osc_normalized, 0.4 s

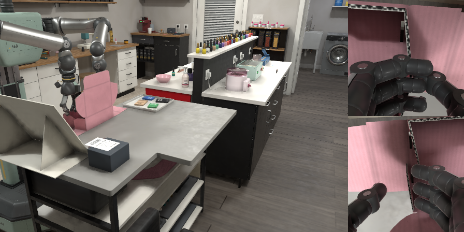R 560 -114 104, 0 0 -100, -3 100 0, 32, tips 0 -33 145, 23 15 145, 0 16 144, -23 17 144. L 552 119 52, 2 0 -100, -1 100 -1, 0, tips 0 17 142, 23 16 121, 0 14 123, -23 17 119. Base. Camera 1583 -1079 588, -41 84 -36, 90 44 1

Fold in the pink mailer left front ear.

[0.000, 0.000, 0.000, 0.000, 0.000, 0.000, 0.74, 0.000, 0.000, 0.000, 0.000, -0.085, -0.043, 0.000, -0.085, -0.043, 0.000, -0.085, -0.043, 0.000, 0.000, 0.000, 0.000, 0.000, 0.000, 1.00, 0.000, 0.000, 0.000, 0.000, 0.000, 0.000, 0.000, 0.000, 0.000, 0.000, 0.000, 0.000, 0.000, 0.000, 0.000]
